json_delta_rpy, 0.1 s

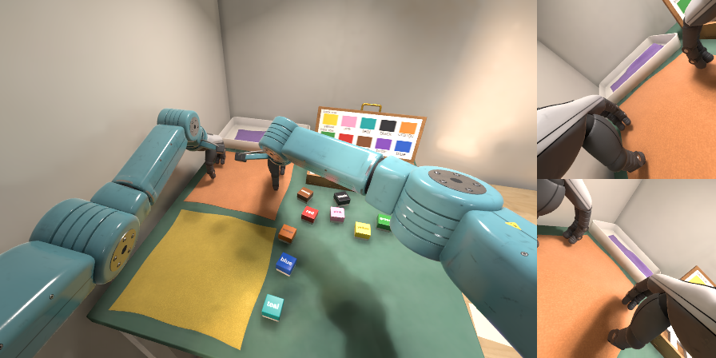R 696 -24 25, 4 0 -100, 99 -14 4, 49, tips 15 15 125, 21 79 125, 4 79 125. L 746 154 25, 3 -1 -100, -98 18 -3, 52, tips 15 -14 124, 21 -80 125, 4 -80 125. Base. Head 0 40. Camera 173 0 462, 77 0 -64, 0 -100 0

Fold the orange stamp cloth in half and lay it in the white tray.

{"right": {"position": {"x": -0.2, "y": 0.1, "z": -0.4}, "rotation": {"roll": -0.2, "pitch": 0.3, "yaw": 0.1}, "grip": 0.54}, "left": {"position": {"x": -0.5, "y": 0.2, "z": -0.4}}}
